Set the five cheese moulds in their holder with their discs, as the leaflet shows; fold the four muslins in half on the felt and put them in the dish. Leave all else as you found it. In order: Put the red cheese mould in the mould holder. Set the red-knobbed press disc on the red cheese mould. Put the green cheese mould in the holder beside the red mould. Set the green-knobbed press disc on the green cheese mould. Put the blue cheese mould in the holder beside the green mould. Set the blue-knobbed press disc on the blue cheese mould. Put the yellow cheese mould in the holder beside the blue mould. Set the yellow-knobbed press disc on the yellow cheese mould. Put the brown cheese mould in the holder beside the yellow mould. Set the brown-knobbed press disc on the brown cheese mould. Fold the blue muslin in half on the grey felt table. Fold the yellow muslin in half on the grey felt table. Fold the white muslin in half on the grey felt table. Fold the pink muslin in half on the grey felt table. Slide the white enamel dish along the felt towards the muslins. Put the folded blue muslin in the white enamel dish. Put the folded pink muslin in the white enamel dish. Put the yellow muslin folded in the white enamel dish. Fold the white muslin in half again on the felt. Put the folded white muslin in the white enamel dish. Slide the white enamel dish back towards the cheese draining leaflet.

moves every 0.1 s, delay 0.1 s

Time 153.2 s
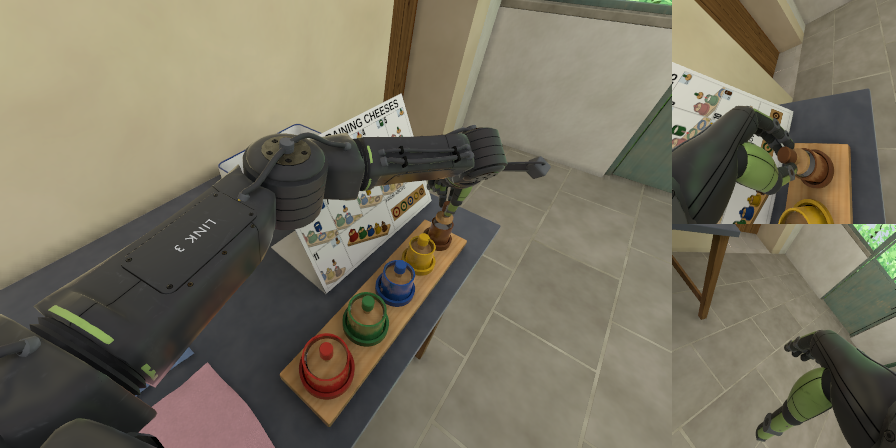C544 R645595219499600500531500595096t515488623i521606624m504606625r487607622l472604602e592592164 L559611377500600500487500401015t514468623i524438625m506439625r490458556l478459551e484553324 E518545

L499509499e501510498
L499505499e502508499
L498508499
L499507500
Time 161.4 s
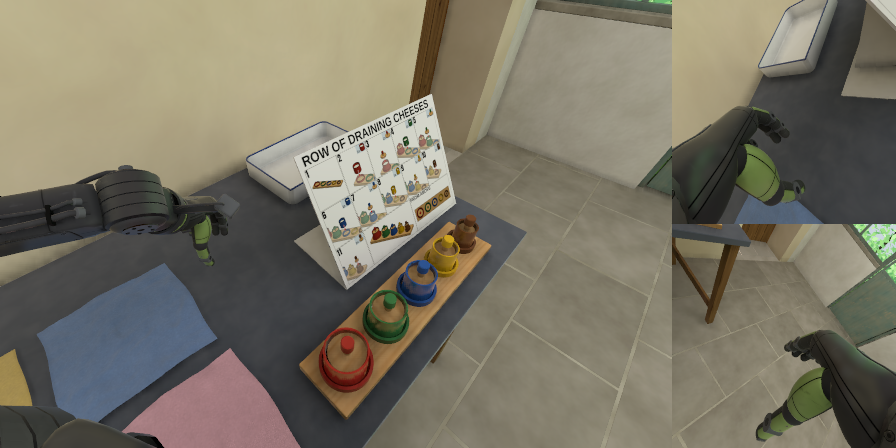C544 R645594219499600500531500595096t515488623i521606624m504606625r487607622l472604602e592592163 L442607348500600500503500400060t515491624i523416625m507416625r490460566l478461560e377551287 E518545

B481506556
B479507563
B477508568
B475508572
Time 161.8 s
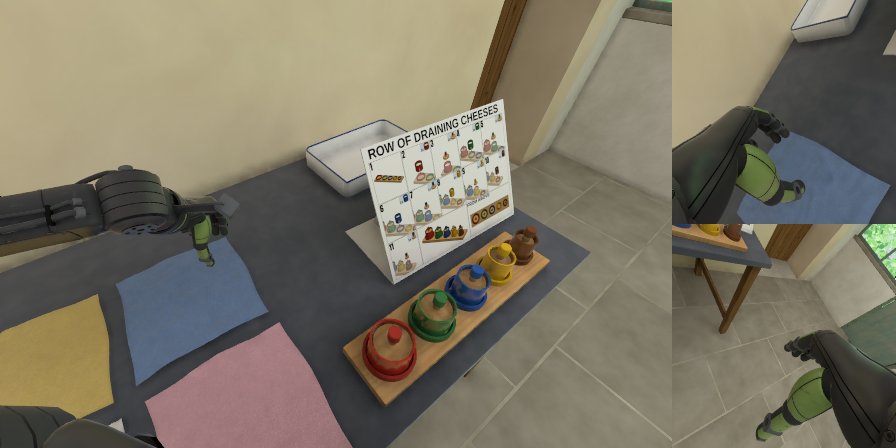C544 R645594219499600500531500595096t515488623i521606624m504606625r487607622l472604602e592592162 L442607348500600500503500400060t515491624i523416625m507416625r490460566l478461560e379551289 E518545

B474508576
B473509579
B472509581
B471509583
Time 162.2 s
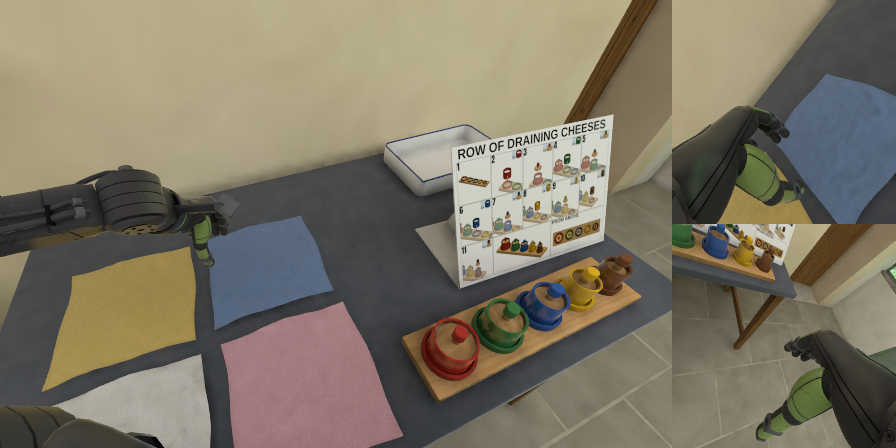C544 R646594219499600500531500595096t515488623i521606624m504606625r487607622l472604602e592592162 L442607348500600500503500400060t515491624i523416625m507416625r490460566l478461560e379551290 E518545

B472509582
B473509581
B473508580
B473508577
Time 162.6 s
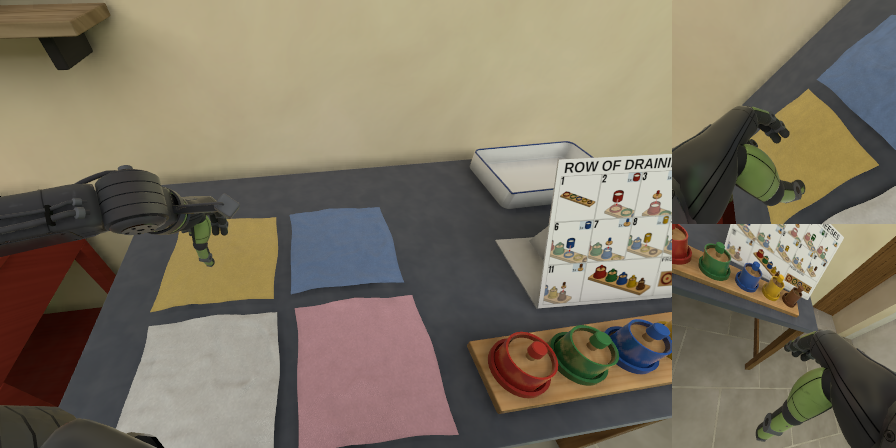C544 R646594219499600500531500595096t515488623i521606624m504606625r487607622l472604602e592592162 L442607348500600500503500400060t515491624i523416625m507416625r490460566l478461560e379551290 E518545

B475508572
B477508568
B478507564
B480507558
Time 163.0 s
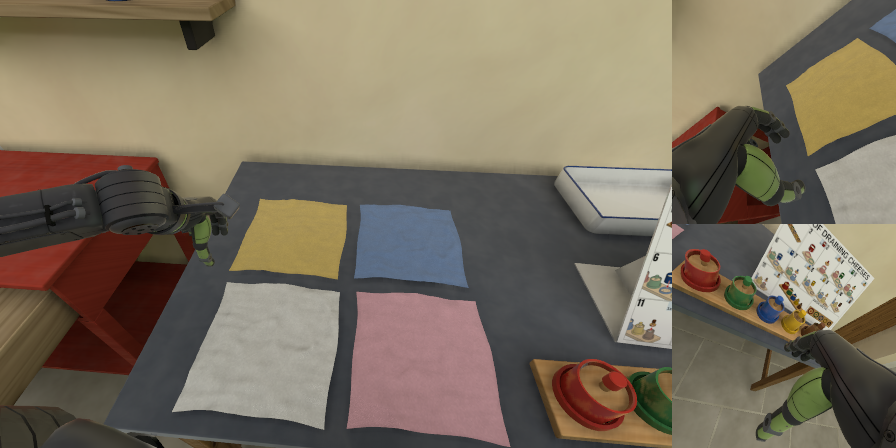C544 R646594219499600500531500595096t515488623i521606624m504606625r487607622l472604602e593592163 L442607348500600500503500400060t515491624i523416625m507416625r490460566l478461560e379551289 E518545

B483506550
B486505543
B488504535
B491504527
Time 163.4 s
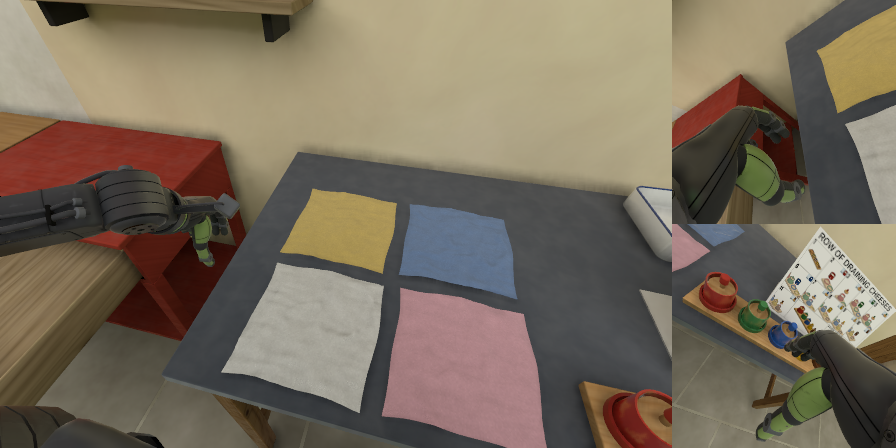C544 R646594219499600500531500595096t515488623i521606624m504606625r487607622l472604602e593592163 L442607348500600500503500400060t515491624i523416625m507416625r490460566l478461560e378551287 E518545

B494503518
B497501510
hold
hold
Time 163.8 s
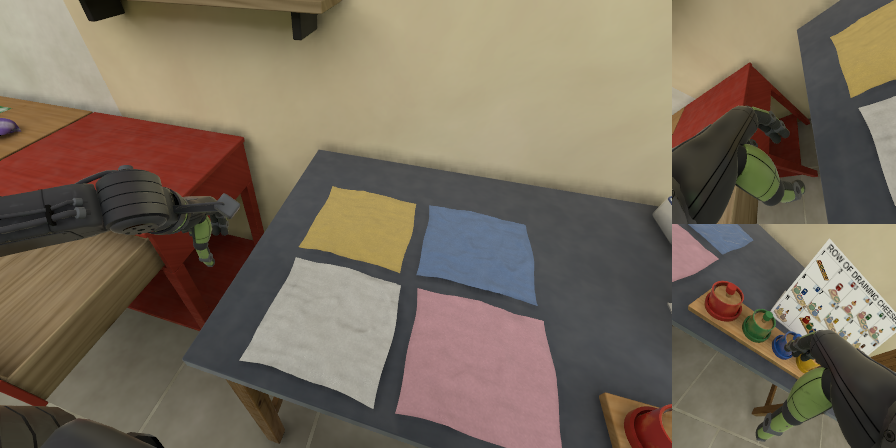C544 R646594219499600500531500595096t515488623i521606624m504606625r487607622l472604602e594592164 L442607348500600500503500400060t515491624i523416625m507416625r490460566l478461560e377551285 E518545

hold
hold
hold
E498501
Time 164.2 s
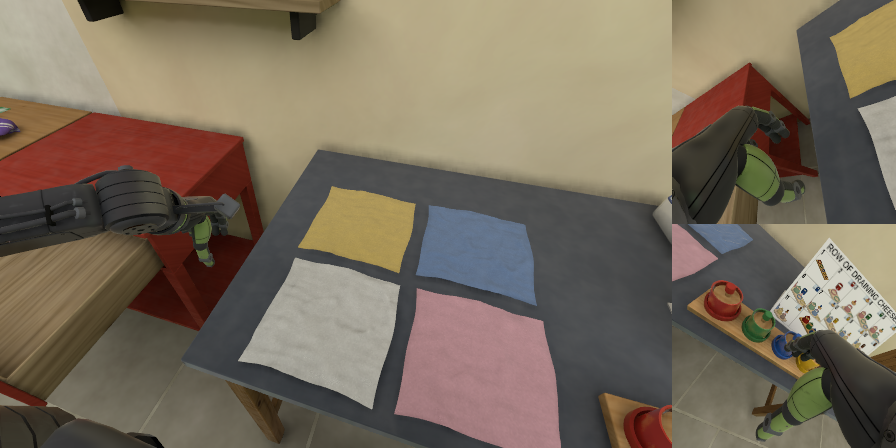C544 R645594219499600500531500595096t515488623i521606624m504606625r487607622l472604602e593592164 L442607348500600500503500400060t515491624i523416625m507416625r490460566l478461560e376551285 E518545

E482501
E457503
E435504
E431504
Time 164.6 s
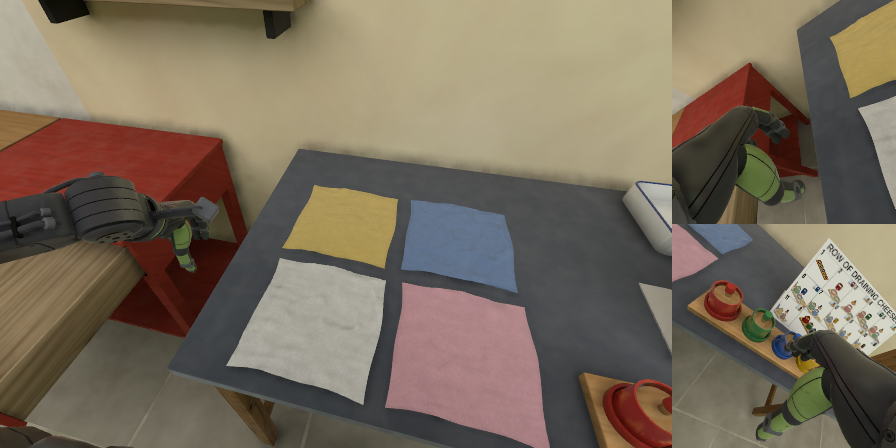C544 R646594234499600500521500598096t515488623i521606624m504606625r487607622l472604602e599592174 L431607341500600500513500401060t515491624i523416625m507416625r490460566l478461560e372551272 E512545

E450503
hold
hold
hold
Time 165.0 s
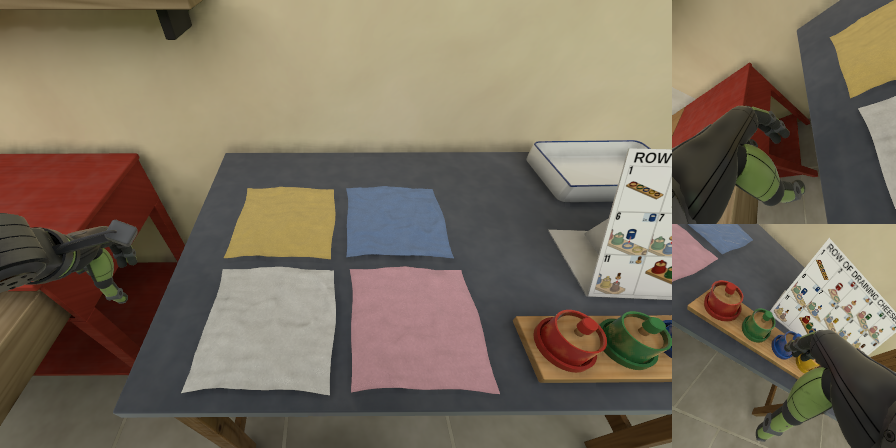C545 R642593264499600500500500600096t515488623i521606624m504606625r487607622l472604602e609591196 L409606325500600500534500406060t515491624i523416625m507416625r490460566l478461560e366550245 E500546

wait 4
Rr500499500
Ri501500500m501500500r500482501l500495503
Ri502500500r501452490l503467506
Ri502500500m502500500r502437461l507440489
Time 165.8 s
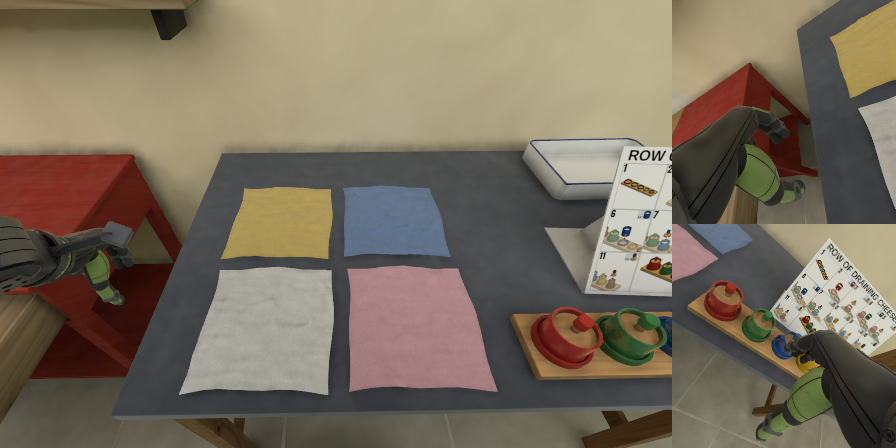C545 R642593265499600500500500600096t515488623i522605624m504606625r488595623l472601604e609591197 L409606324500600500534500406060t515491624i523416625m507416625r490460566l478461560e366550244 E500546

Rr502456449l507442460
Rr501482461l502470454
Rr501498480l500494469
Rl501502489
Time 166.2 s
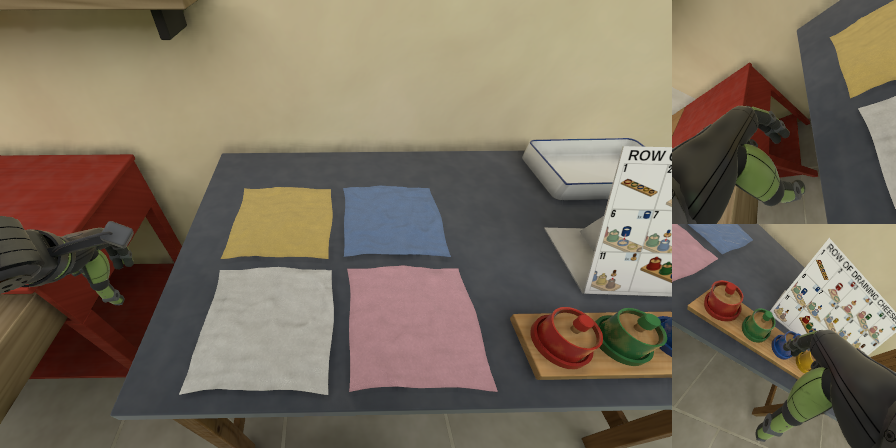C545 R642593265499600500500500600096t515488623i523606624m506606625r490540572l478538566e609591197 L409606324500600500534500406060t515491624i523416625m507416625r490460566l478461560e366550244 E500546

Rr500500495l501501496
R499500502r500500498l501500498
R499501504
R498502507501499501500
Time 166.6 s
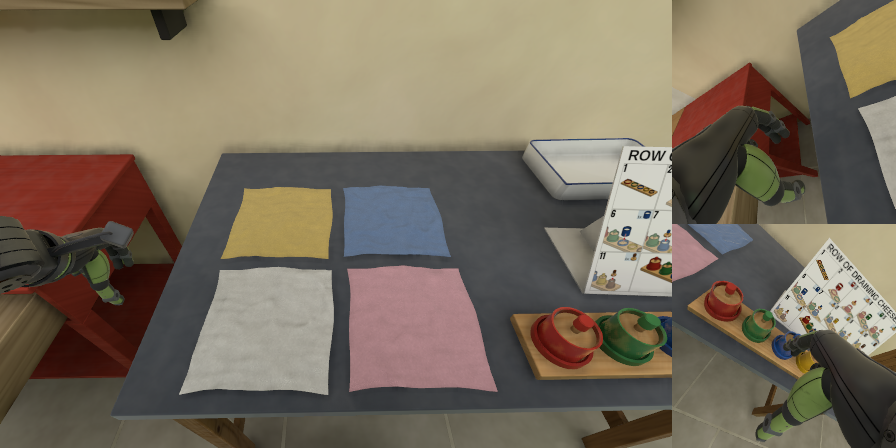C545 R642594265499600500500500600096t515488623i523606624m506606625r490540566l479539560e609591197 L409606324500600500534500406060t515491624i523416625m507416625r490460566l478461560e366550244 E500546

R496503510501499502500
R494504514501498503500e502506509
R492505517502498503500e502508512
R491506521502498504500e502508512
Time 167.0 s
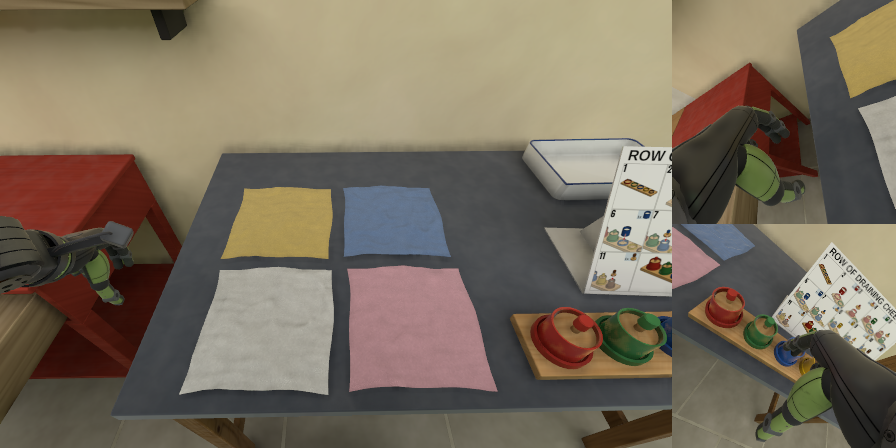C545 R640595270496600502498498600096t515488623i523606624m506606625r490540566l479539559e610593199 L409606324500600500534500406060t515491624i523416625m507416625r490460566l478461560e366550244 E500546

R488507524502497505500e503508514
R486507527503496505500e503509516
R484506530503496505500e502509518
R482505532503496505500e503508520
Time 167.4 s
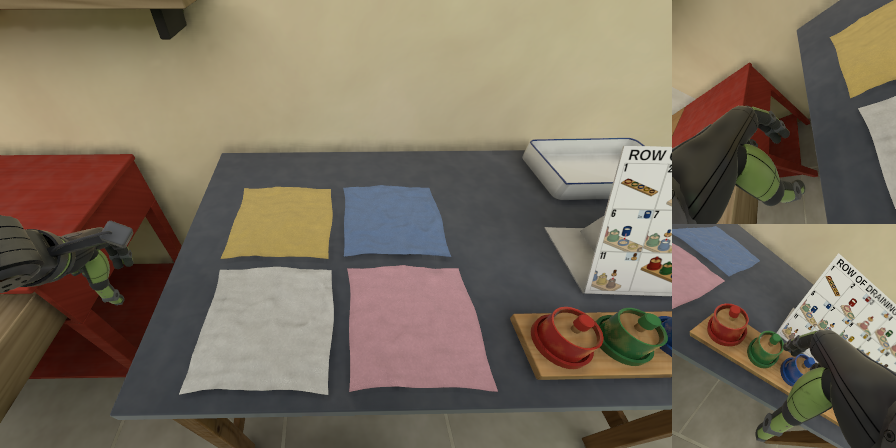C545 R634598281489599505493494600096t515488623i523606624m506606625r490540566l479539559e611596205 L409606324500600500534500406060t515491624i523416625m507416625r490460566l478461560e366550244 E500546

R480505534503495505500e503508522
R477504536503495506500e503509524
R474502538503494506500e504508526
R471501539503494505500e504507527
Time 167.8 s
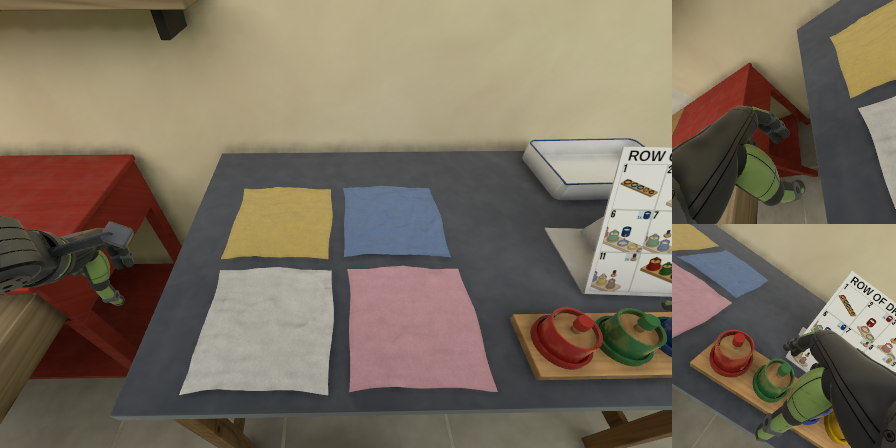C545 R625601296480598507486490599096t515488623i523606624m506606625r490540566l479539559e613600214 L409606324500600500534500406060t515491624i523416625m507416625r490460566l478461560e366550244 E500546

R469499539503494505500e503505529
R467496539503493505500e503504530
R465494538503493504500e503502531
R463493537503493504500e503500531
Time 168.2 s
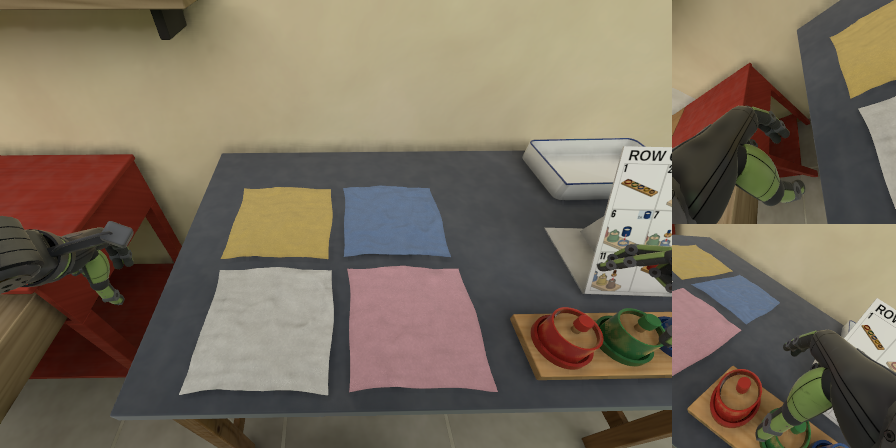C545 R611600313472596508477485596096t515488623i523606624m506606625r490540566l479539559e615601227 L409606324500600500534500406060t515491624i523416625m507416625r490460566l478461560e366550244 E500546

R461491535503493503500e503498532
R460490533502493502500e503495532
R460490531502493501500e503493532
R460489528501493501500
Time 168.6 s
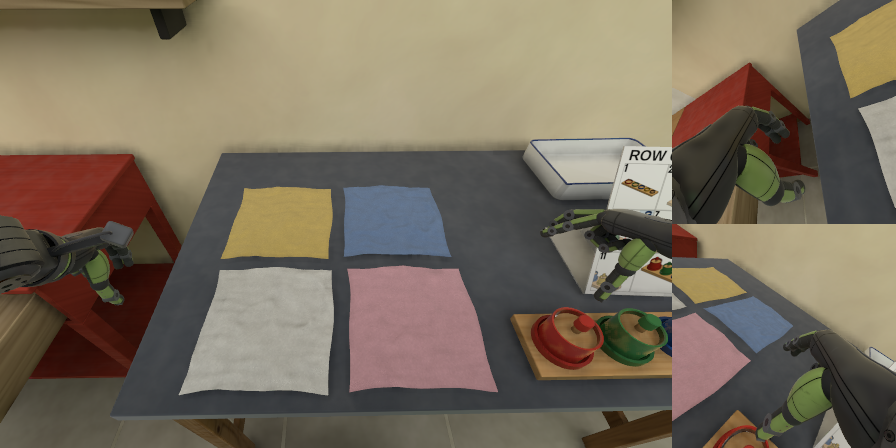C545 R594597328468595507467482593096t515488623i523606624m506606625r490540566l479539559e617600241 L409606324500600500534500406060t515491624i523416625m507416625r490460566l478461560e366550244 E500546

R461489525501493501500
R462489522501494499500e502487528
R463490519501495498500e504483526
R466491516501495498500e504482524
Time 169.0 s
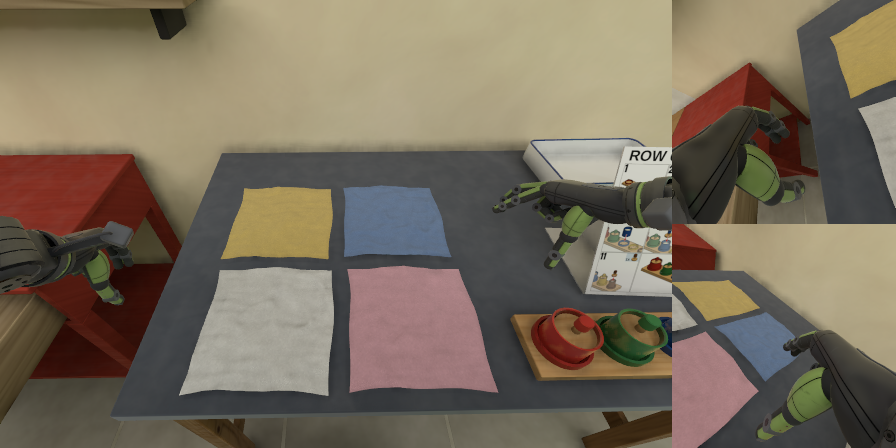C545 R577592339469595505458482589096t515488623i523606624m506606625r490540566l479539559e618595255 L409606324500600500534500406060t515491624i523416625m507416625r490460566l478461560e366550244 E500546

R469493514500496497500e503481524
R472494512500497497500e503479521
R475495510500498496500e504478518
R479497508500499496500e504478516
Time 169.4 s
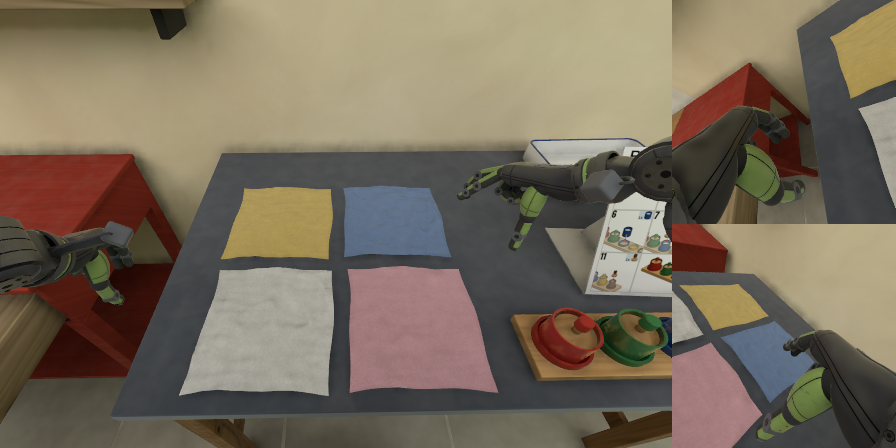C545 R564590345474596503452485587096t515488623i523606624m506606625r490540566l479539559e619586265 L409607324500600500534500406060t515491624i523416625m507416625r490460566l478461560e366550244 E500546

R483499507500499496500e504477514
R488500506499500495500e504477511
R491500505499501495500e504475510
R495502504500502495500e504477507
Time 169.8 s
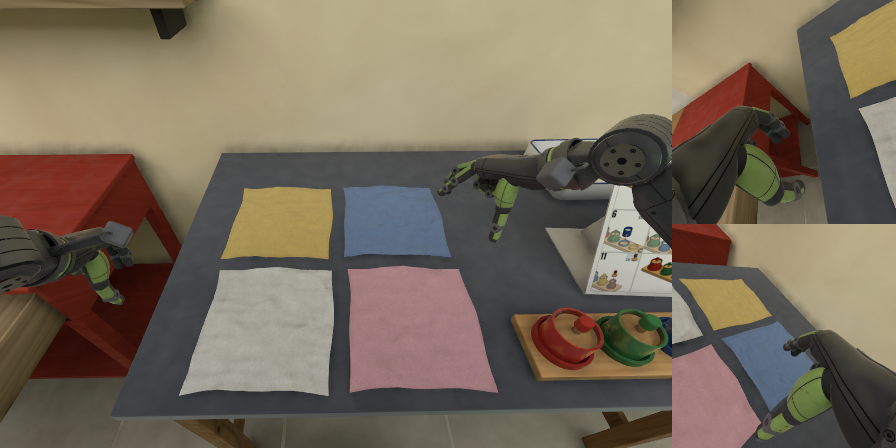C545 R558590349481598501451490586096t515488623i523606624m506606625r490540566l479539559e621576272 L409606324500600500534500406060t515491624i523416625m507416625r490460566l478461560e366551244 E500546

R498503504500503496500e504480504
R500503503499503496500e504479503
R503504503499504496500e504478502
R506504503500504496500e504481500
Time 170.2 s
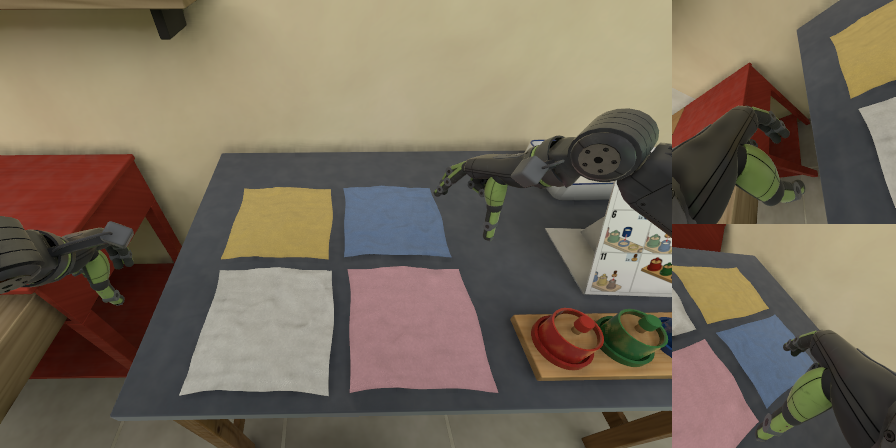C545 R557591351488599501454494588096t515488623i523606624m506606625r490540566l479539559e623567274 L409607324500600500534500406060t515491624i523416625m507416625r490460566l478461560e366550244 E500546

R508504502500504496500e504481499
R509503501499504496500e503484499
R511503501499505497500e502485499
R511503501500505498500e504485495
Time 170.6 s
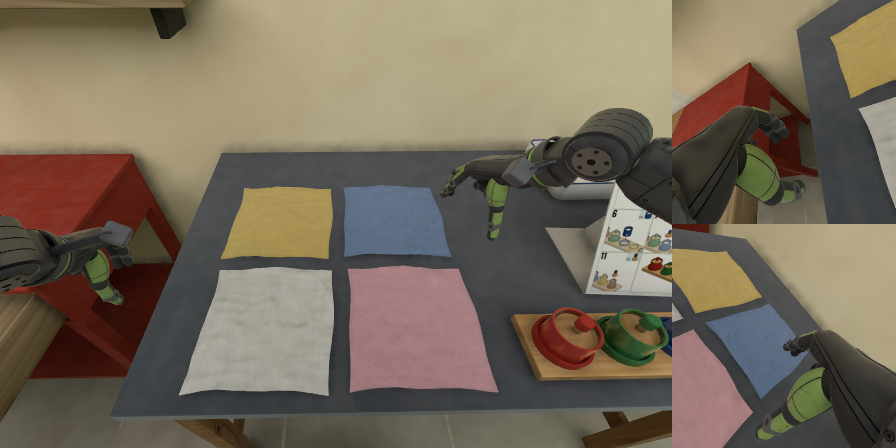C545 R561593352494600500459498591096t515488623i523606624m506606625r490540566l479539559e624558274 L409606324500600500534500406060t515491624i523416625m507416625r490460566l478461560e366550244 E500546

R511503500500504498500e503487496
R511503500500504498500e503488496
R511504500500504498500e502491497
R510501500500504498500e502492498
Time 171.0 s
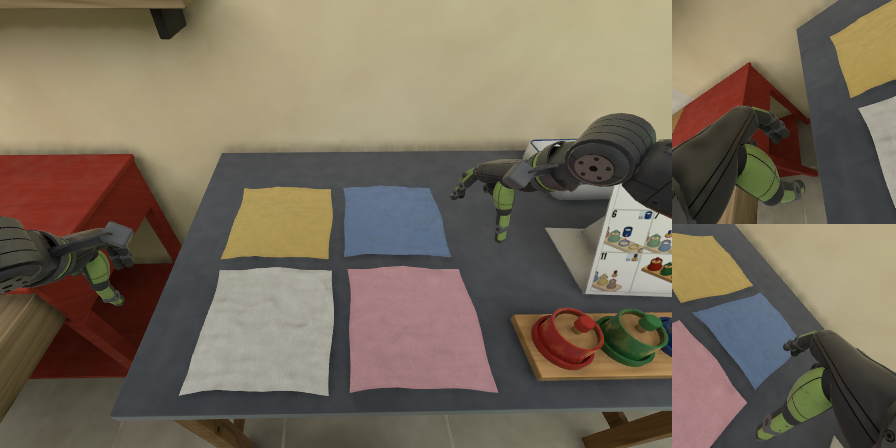C545 R566595353497600500466499594096t515488623i523606624m506606625r490540566l479539559e625553272 L409607324500600500534500406060t515491624i523416625m507416625r490460566l478461560e366550244 E500546

R509501499500504499500e503494497
R508501499500503499500e502493496 Le500500499
R507501499500502499500e502494496
R506501499500502499500e500496499
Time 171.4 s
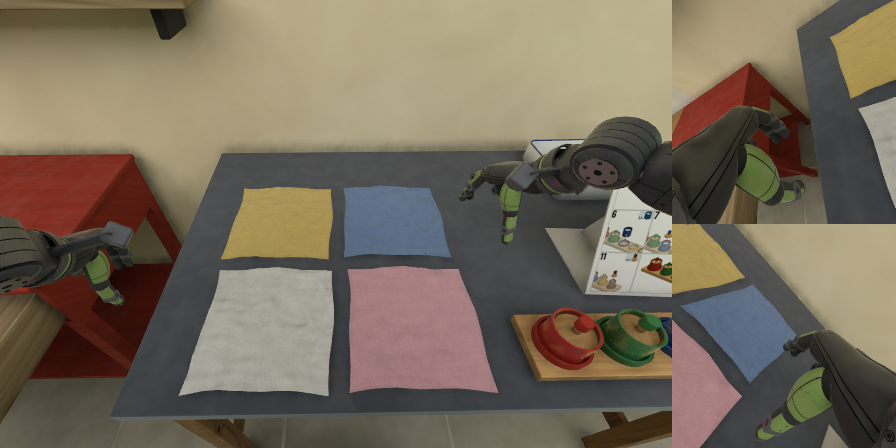C545 R569596353500600500470500596096t515488623i523606624m506606625r490540566l479539559e626550271 L409607324500600500534500406060t515491624i523416625m507416625r490460566l478461560e366550244 E500546

R505500499e501498498
R503500499500501500500e501499498
Re501498498
hold
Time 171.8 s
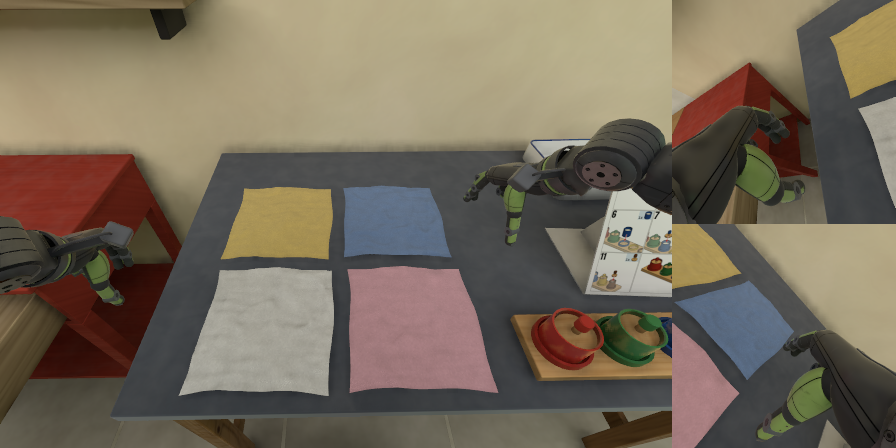C545 R571597353500600500473500596096t515488623i523606624m506606625r490540566l479539559e626548270 L409607324500600500534500406060t515491624i523416625m507416625r490460566l478461560e366550244 E500546

hold
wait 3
R500498498
hold
hold
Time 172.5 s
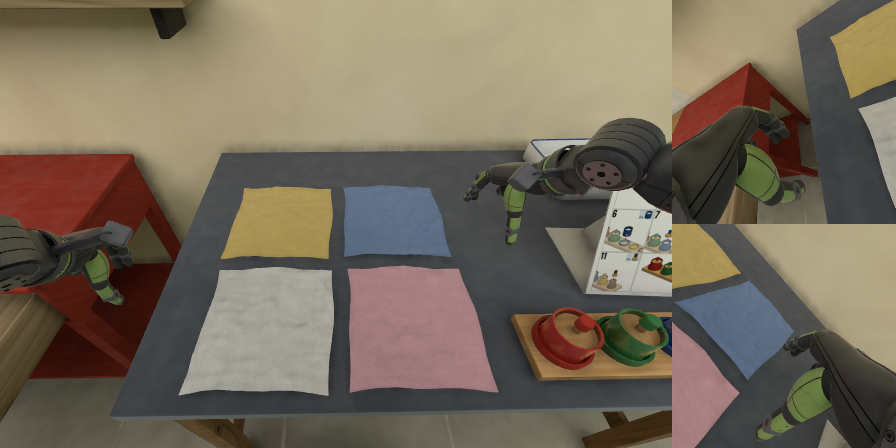C545 R571597353500600500472500596096t515488623i523606624m506606625r490540566l479539559e626548270 L409606324500600500534500406060t515491624i523416625m507416625r490460566l478461560e366550244 E500546

hold
R500500503t500509501i501487501m500491500 L508499505500502500500t500497500i500501500
R499502507t500512501i501485501m500488500 L517499512500503500500t500493500i500503500m500503500r500500499l501500499
R498504513t500513501i500487500m500488500 L526500521500505500500t500497500i500501500m500501500r500499500l501500500
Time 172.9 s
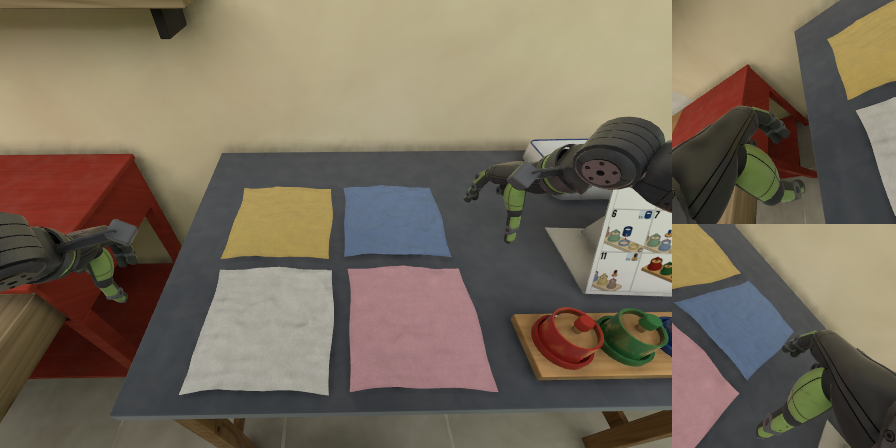C545 R571597354500600500472500596092t515493624i524598626m506601625r490540566l479539559e626548271 L411606326500600500532500405059t515490624i523417625m507416625r490460566l478461560e366550246 E500546

R498506517500499500500t500512500i500489500m500488500 L532501527500507500500t500494500i500504500m500503500r500500499l501500499
R498506518t500513500i500495500m500488500 L536501528500507500500t500501500i500501500m500501500r500500501l500500501
R498507517500499500500t500505500i500495500m500489500 L536501527500507500500e517491545
R497507515t500505500i500496500m500495500 L536501526501507500500e518491541
